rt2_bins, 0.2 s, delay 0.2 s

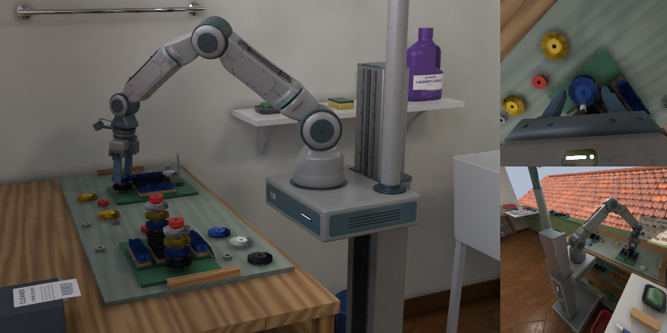R 546 -349 957, 8 -7 -99, -59 -81 1, 68. Base. Camera 896 1451 1465, -38 -89 -26, -92 40 -2

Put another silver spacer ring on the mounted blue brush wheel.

0 132 134 157 129 128 129 102 128 128 128
